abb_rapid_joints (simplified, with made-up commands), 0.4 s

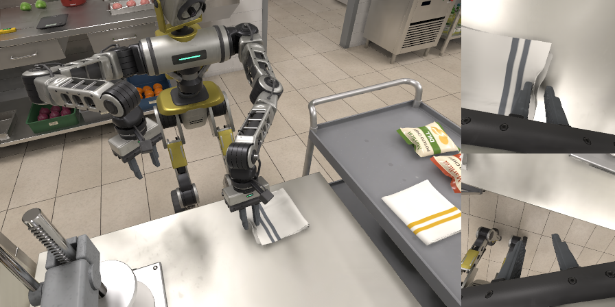R joints 109 41 -97 87 -76 96 16, 486 -206 969, 0 0 -100, 50 -86 -1, 45. L joints 78 -4 -72 37 58 -80 43, 635 21 815, 27 0 -96, 7 -100 2, 22. Torso joints 315. Camera 1062 -130 1498, -71 18 -68, 30 95 -6
T_ROB_R: MoveAbsJ [108.5,40.8,-96.6,87.4,-75.9,96.2,16.5], v10, fine, tool0;
T_ROB_R: g_MoveTo 44.9;
T_ROB_L: MoveAbsJ [78.3,-3.7,-71.5,36.7,57.8,-79.5,42.9], v10, fine, tool0;
T_ROB_L: g_MoveTo 22.1;
Set_torso [314.6];

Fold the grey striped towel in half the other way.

T_ROB_R: MoveAbsJ [108.5,40.7,-96.6,87.4,-75.9,96.3,16.5], v10, fine, tool0;
T_ROB_L: MoveAbsJ [80.5,-0.7,-70.1,41.1,59.0,-82.6,38.2], v100, fine, tool0;
T_ROB_L: g_MoveTo 0.0;
